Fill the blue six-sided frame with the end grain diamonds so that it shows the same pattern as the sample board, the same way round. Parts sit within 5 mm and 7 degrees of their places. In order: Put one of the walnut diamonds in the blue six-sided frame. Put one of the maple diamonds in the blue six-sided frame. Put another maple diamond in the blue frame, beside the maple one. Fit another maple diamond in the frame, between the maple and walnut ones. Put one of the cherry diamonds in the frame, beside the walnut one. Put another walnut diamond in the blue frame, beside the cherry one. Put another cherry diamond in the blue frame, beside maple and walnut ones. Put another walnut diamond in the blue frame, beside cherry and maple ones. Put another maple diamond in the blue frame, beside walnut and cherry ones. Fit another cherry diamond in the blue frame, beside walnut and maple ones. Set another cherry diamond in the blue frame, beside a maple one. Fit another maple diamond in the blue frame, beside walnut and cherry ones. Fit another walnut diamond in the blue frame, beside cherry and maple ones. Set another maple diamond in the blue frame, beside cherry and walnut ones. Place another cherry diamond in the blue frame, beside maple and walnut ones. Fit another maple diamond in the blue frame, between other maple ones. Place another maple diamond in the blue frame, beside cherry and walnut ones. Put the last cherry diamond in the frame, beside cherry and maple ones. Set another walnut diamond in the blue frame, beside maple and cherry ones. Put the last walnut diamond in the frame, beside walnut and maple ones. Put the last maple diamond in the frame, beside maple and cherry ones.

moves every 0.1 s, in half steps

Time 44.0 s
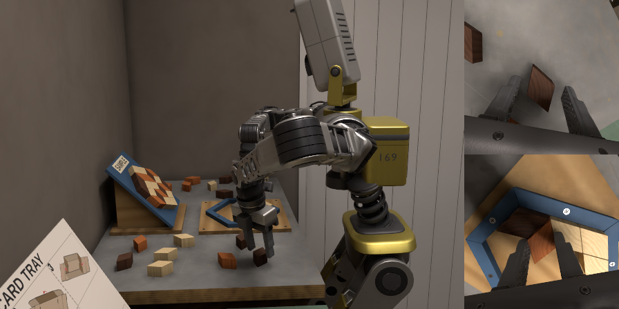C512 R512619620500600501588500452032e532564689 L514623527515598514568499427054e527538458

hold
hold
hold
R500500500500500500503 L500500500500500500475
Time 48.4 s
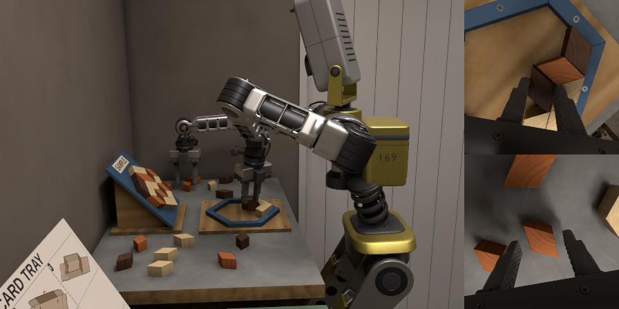C512 R454622683500600500599500487054e527563684 L511618612490598517586500551032e502527542

R500506500 L505504503
hold
L500500500
hold
R500498500500500500475 L500500500500500500503
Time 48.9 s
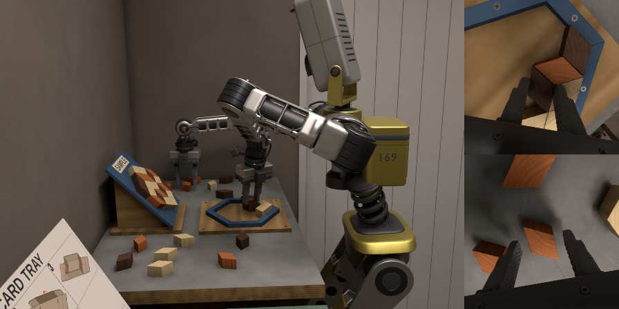C512 R454623683500600500599500487054e527563684 L512618612490598517586500551032e502527543

hold
R500500500
hold
R500500500
R500492500 L500494500
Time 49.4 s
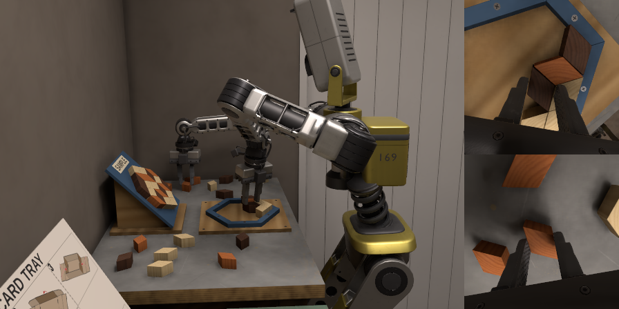C512 R454623683500600500599500487032e527563684 L512618612490598517586500551035e502527543

R502480500 L500486498
R501464498500502500500 L500476490498502500500
R503452495500506498500 L500472482498502499519
R510450483500516500500 L497478470498502499500
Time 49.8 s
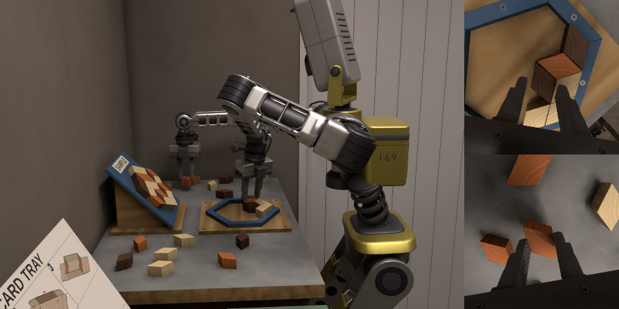C512 R455616683500600500599500485032e527560685 L512614610490598516586500551052e502525540

R522456470500526500500 L495486462498504499500
R533470455500532500500 L493492454495504497500
R542482441500534500500 L492496448495504497500
R550488431500534498500 L493498444495504497500
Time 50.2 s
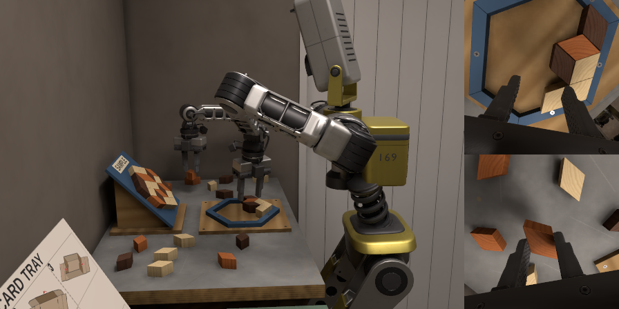C512 R462608673500600500593500463032e532558689 L510612600492599514588500548054e500523531

R554492424500534498500 L493498444495504497500
R557496419500536500500 L492498446495504497500
R557496419498536500500e512494509 L492500446495504497500e503492458
R558496421498536499500 L494500446493504497500e505492458
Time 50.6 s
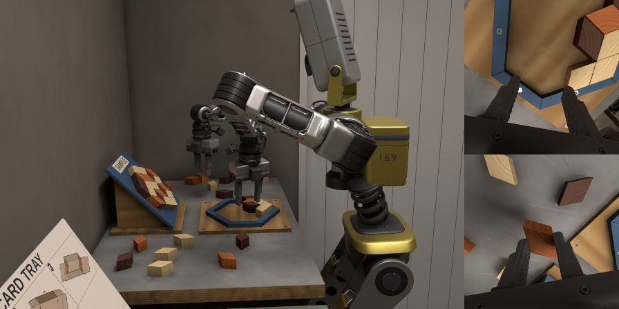C512 R474607655499600500579501439032e536558692 L508611588495599511589500545054e500522520

R557498419500534498500 L494500446496504499500e504496456
R557500419500534498500 L492504446496504499500
R557502419498536499500 L492504446495504497500
R555502419498536499500 L494504446495504497500
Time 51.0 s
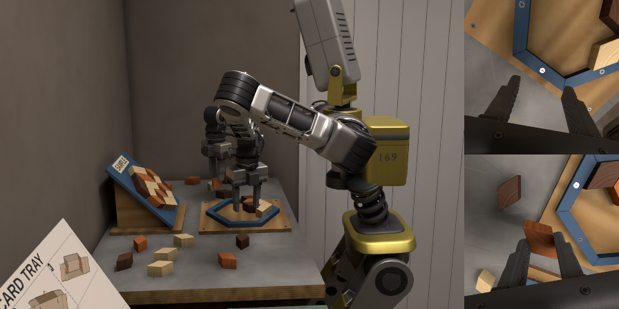C512 R486607637500600500560500420032e534558691 L506612576497600508591500542054e501521509

R555502419500536500500 L493506444495504497500
R558504421500534500500 L491508445493504497500
R558506421500534498500 L494508446494504499500
R556508421500536498500 L494508448496504499500
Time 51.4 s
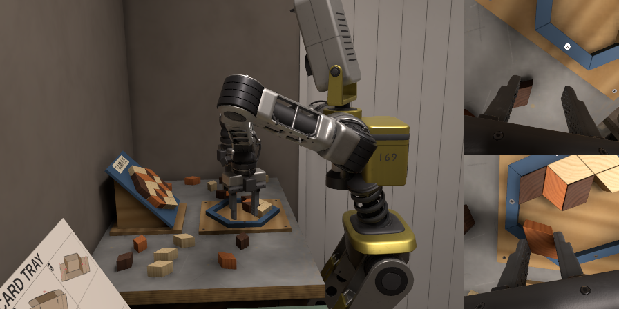C512 R497607621500600500540500409032e527559685 L505613565498600504592500540054e502523499

R553508426500536500500 L492508448495504497500
R545508436498536500500e464502461 L492508457495504497500
R536506451498534499500e471502464 L496508466496504499500
R525504467500528498500e478498474 L498506476
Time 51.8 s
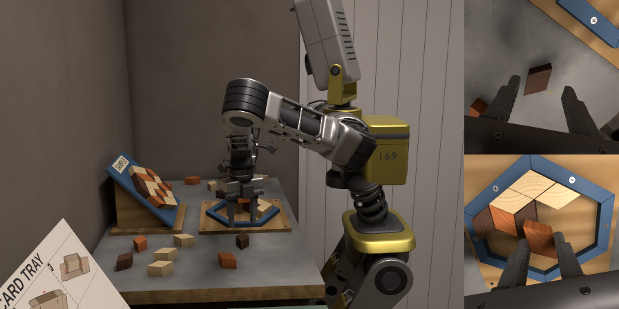C512 R509609605500600500511500401032e519560676 L503615554500600501593500536054e504524491

R514504480500520500500e486500483 L497504486e508500492
R506500490500510500500
hold
hold
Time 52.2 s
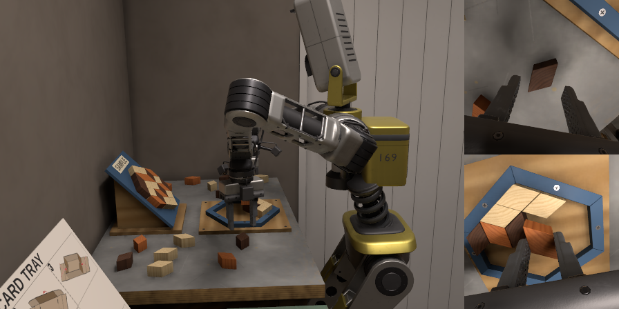C512 R511609602500600500502500400032e517560674 L503615552500600500593500536054e505524490

L500500500
R500502500
R498508500500500498500 L500504500
R498514500 L500508500
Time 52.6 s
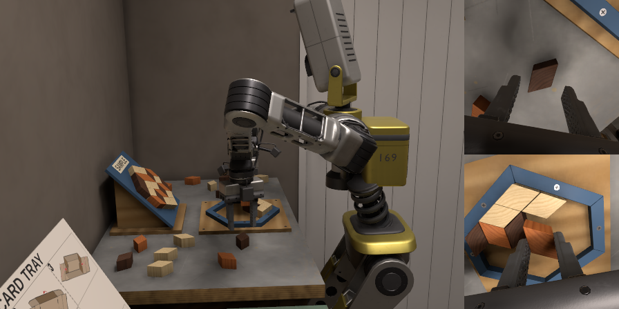C512 R510611602501600500502500400032e517561674 L503616552500600500593500536054e505524490

R500522500 L500516500498502500500
R502528500 L502522500
R502528501 L502524500
R507524504 L500522500
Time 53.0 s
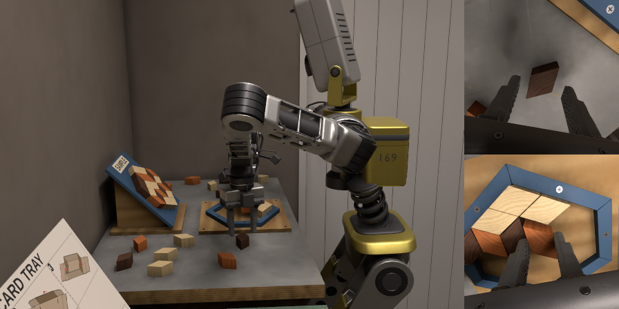C512 R511617602501600500502500400032e517564674 L503621552500600499593500536054e503526492

R510518506 L500516500
R509510504 L500510500
R505504503
hold
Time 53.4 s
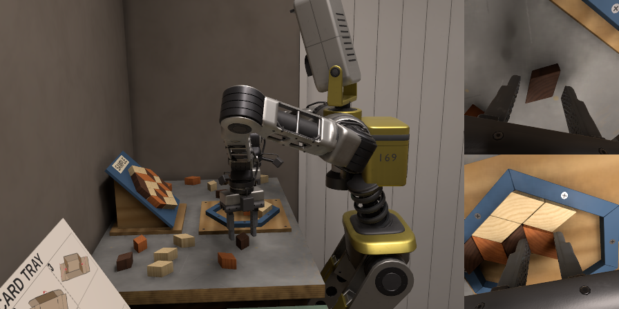C512 R512619603501600500502500400032e518565675 L503623552500600499594501535054e502527493

hold
hold
R500500500500500500503 L500500500500500500475
hold
hold
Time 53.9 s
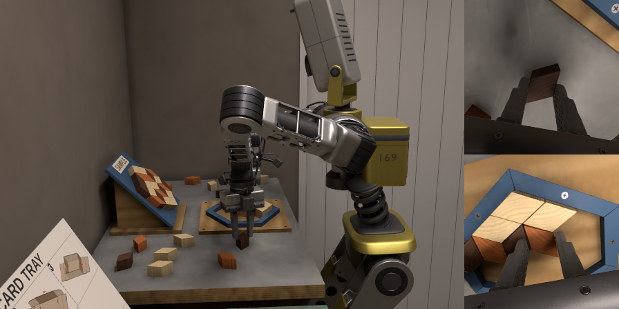C512 R512619603501600500502500400035e518565675 L503623552500600499593501535032e502527493

hold
R500496502 L500496500
R500490502 L500488500501500498500
R502482510500498500500 L500474500
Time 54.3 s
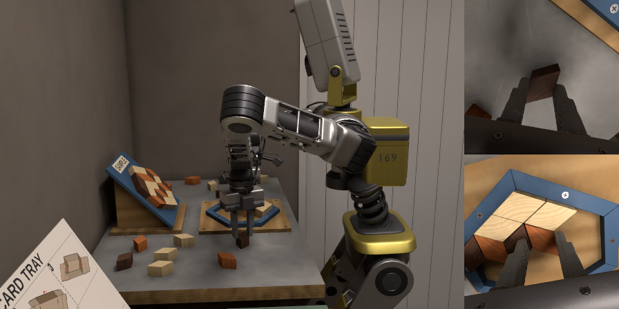C512 R513618604501600500502500400035e519565676 L503621552500600500593500535032e503527492

R503472524500496500500 L500456502500498500500
R506474544500492500519 L501448506500494500500
R508482562500488500500 L503452514500488500500
R510490578500486500500 L505464521500478500500e506472519
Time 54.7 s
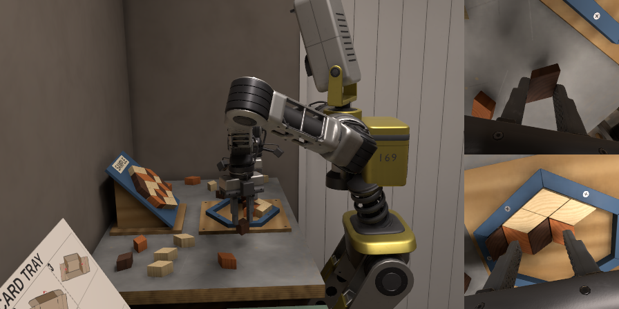C512 R514612613501600500508499400054e526562684 L503611554500600500592499540032e506522490

R511494592502486500500 L505476532500470500500
R512496598502486500500 L507486539500466500500
R511496600500486500500 L508492545500464498500
R513498600500484500500 L507494548500464500500
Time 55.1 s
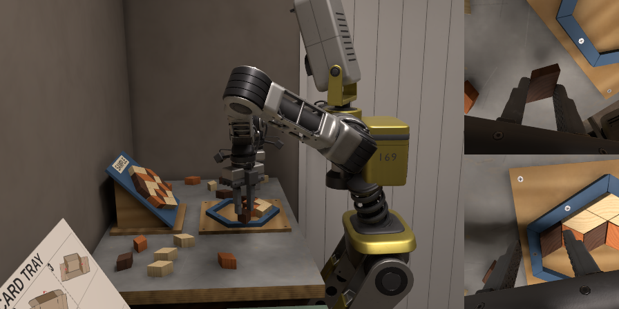C512 R517611634501600500519500402054e549559699 L505607562501600500578499562032e505518499

R513500600500484500500 L509496547500464500500
R511500600502484500500 L508496545500464500500
R511502600502484500500 L509498547500464500500
R512504598500486500500 L509500547502462500500
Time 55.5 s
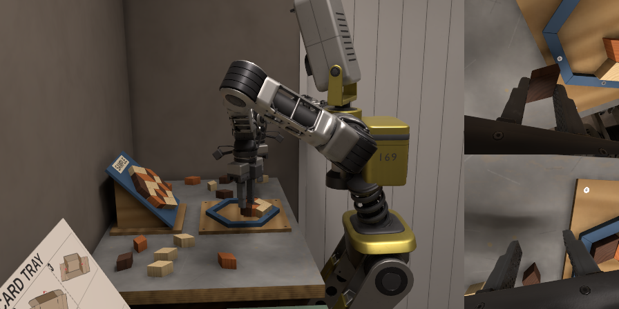C512 R520611656501600500531500405054e574556704 L507607572501600500558500581032e504516510

R513504600500486500500 L509500547502462500500
R511506600502484500500 L508502545500464500500e506488554
R511508600500484502500 L507504548500464500500
R512508598500484502500e554496492 L507506548500462500500
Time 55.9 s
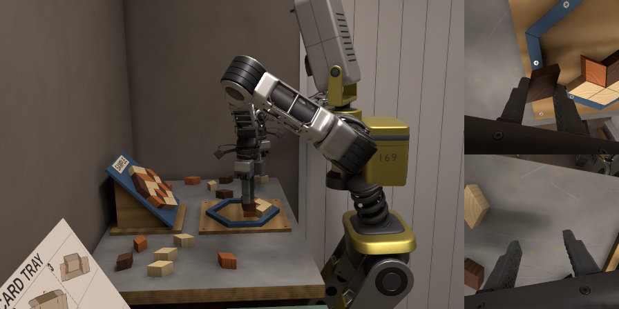C512 R523613679500600500541499409054e591553702 L509607583501600500532499595032e505514522

R512508596502484500500e539502493 L508508545500464500500
R510510586502486500500 L507508539500466500500
R510510571500488500500 L506506534502468500500
R508506552500490500500 L503506524502476500500
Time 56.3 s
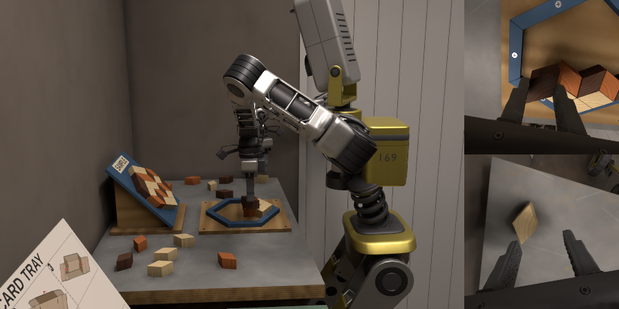C512 R525615698500600500551500414054e597553701 L511609592501600501506499600032e506514532

R503504532502492500500 L504504516500486500500
R502502518 L502502508500492500500
hold
R500500500 L500500500
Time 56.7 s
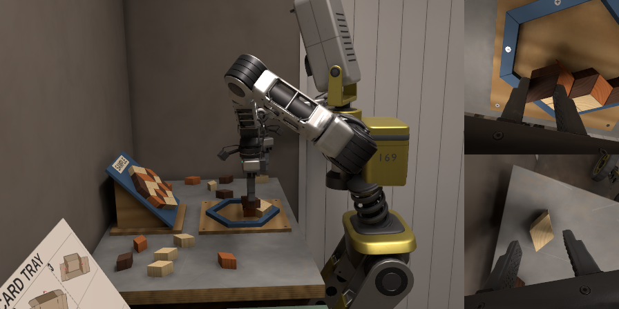C512 R526615702501600500554500416054e598553701 L511609594501600501498499600032e507514534

hold
hold
R500504500 L500506500
R498508500499500502500 L500514500498502499500
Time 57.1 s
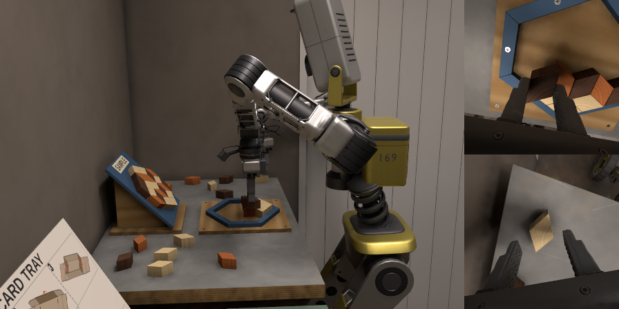C512 R526616702500600500554500416054e598553701 L511610594501600501498499600032e507514535

R498516500 L500524500
R500522498 L500528500
R500524498500498500500 L502528501
R500522500 L505526503
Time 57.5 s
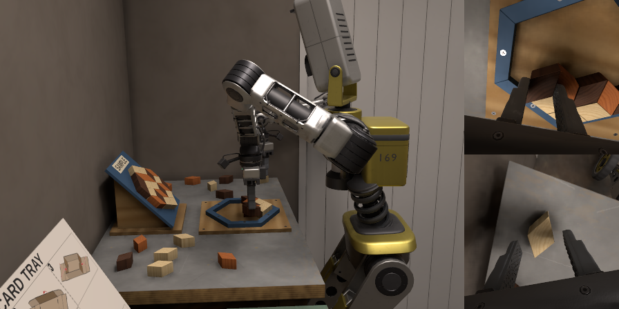C512 R526621702500600500554500416054e597553701 L512616594502600500499500600032e505517537

R500516502 L505520505
R500510500 L506512507
R500506500
R500502500
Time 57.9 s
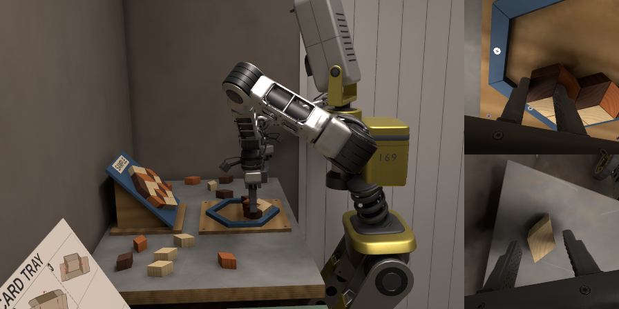C512 R526623702500600500554500416054e597553701 L513619595501600500499500600032e505518540

hold
hold
R500500500500500500475 L500500500500500500503
hold
hold
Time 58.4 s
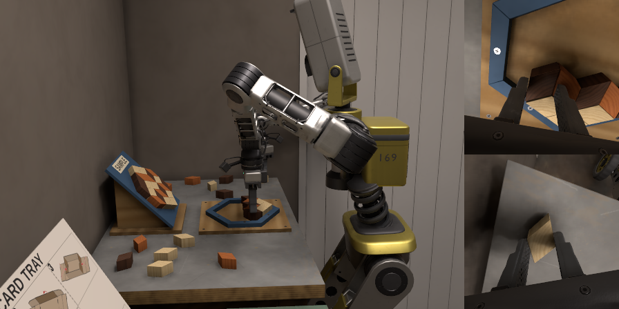C512 R526623702500600500554500416032e597553701 L513619595501600500499500600035e505518540

hold
R500494500 L500496500
R500486500 L500490500
R500474498 L493482497502504500500
R500458498500498500500 L484474491500508502500
